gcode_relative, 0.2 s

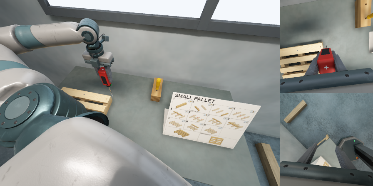R 417 -541 343, 0 0 -100, -91 40 0, 73. L 337 457 276, 0 -1 -100, 41 -91 1, 42. Base. Head 37 54. Camera 111 45 729, 47 36 -81, 61 -80 0

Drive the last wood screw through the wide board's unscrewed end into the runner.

T2 G91 G1 X-15.8 Y20.4 Z-0.3 A0.0 B0.0 C0.0 S31.9
